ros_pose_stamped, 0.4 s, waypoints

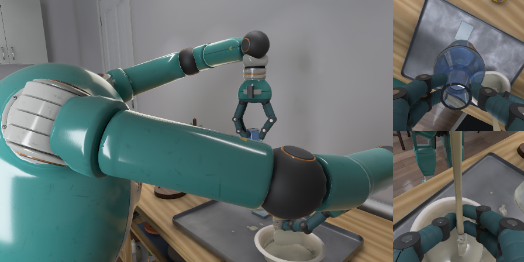R 472 -140 112, -65 40 -65, 35 91 21, 1, tips 0 -8 145, 12 10 146, -12 10 146. L 470 43 279, 0 0 -100, 76 -65 0, 26, tips 0 21 145, 12 -21 146, -12 -22 147. Base. Camera 160 -648 447, 21 96 -21, 98 -22 -3
right_pose: {position: {x: 0.4724, y: -0.1400, z: 0.1117}, orientation: {x: -0.124, y: -0.900, z: -0.169, w: 0.382}}
right_gripper: {position: 0.0012}
right_thumb: {thumb_x: 0.0000, thumb_y: -0.0079, thumb_z: 0.1454}
right_index: {index_x: 0.0115, index_y: 0.0104, index_z: 0.1460}
right_middle: {middle_x: -0.0115, middle_y: 0.0103, middle_z: 0.1462}
left_pose: {position: {x: 0.4704, y: 0.0435, z: 0.2790}, orientation: {x: -0.908, y: -0.419, z: -0.001, w: 0.000}}
left_gripper: {position: 0.0259}
left_thumb: {thumb_x: 0.0000, thumb_y: 0.0213, thumb_z: 0.1455}
left_index: {index_x: 0.0115, index_y: -0.0213, index_z: 0.1460}
left_middle: {middle_x: -0.0115, middle_y: -0.0220, middle_z: 0.1467}
base: {forward: 0.0000, left: 0.0000, turn_left: 0.000}

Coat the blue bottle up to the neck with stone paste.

right_pose: {position: {x: 0.4721, y: -0.1394, z: 0.0706}, orientation: {x: -0.124, y: -0.901, z: -0.169, w: 0.380}}
right_gripper: {position: 0.0000}
right_thumb: {thumb_x: 0.0000, thumb_y: 0.0194, thumb_z: 0.1284}
right_index: {index_x: 0.0115, index_y: -0.0153, index_z: 0.1312}
right_middle: {middle_x: -0.0115, middle_y: -0.0127, middle_z: 0.1342}
left_pose: {position: {x: 0.4696, y: 0.0433, z: 0.2804}, orientation: {x: -1.000, y: 0.002, z: 0.000, w: 0.001}}
left_gripper: {position: 0.0112}
left_thumb: {thumb_x: 0.0000, thumb_y: -0.0090, thumb_z: 0.1309}
left_index: {index_x: 0.0115, index_y: 0.0043, index_z: 0.1348}
left_middle: {middle_x: -0.0115, middle_y: 0.0022, middle_z: 0.1371}
base: {forward: -0.0001, left: 0.0002, turn_left: 0.000}
